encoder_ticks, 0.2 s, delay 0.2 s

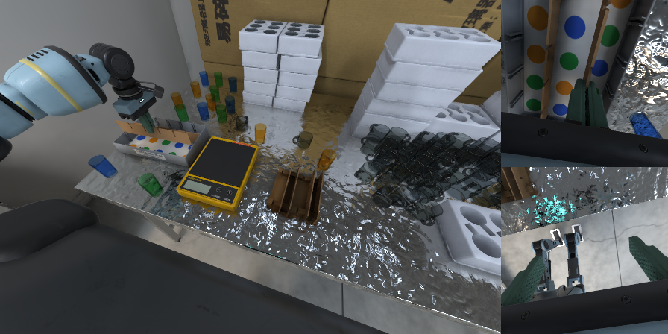R joints 155 61 -81 128 -52 108 -105, 327 -257 323, 0 0 -100, 0 -100 0, 110. L joints 112 65 -77 79 85 -94 -73, 546 496 98, -1 0 -100, -100 -6 1, 2. Torso joints 339. Base. Head 18 52. Camera 208 23 472, 59 19 -79, 30 -95 0
3814,2739,1127,3506,1457,3277,855,110,3325,2784,1172,2951,3017,978,1221,2,339,0,0,2048,2250,2637

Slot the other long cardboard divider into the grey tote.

3815,2739,1127,3506,1457,3277,855,110,3308,2783,1171,2951,3013,997,1222,0,339,0,0,2048,2250,2637
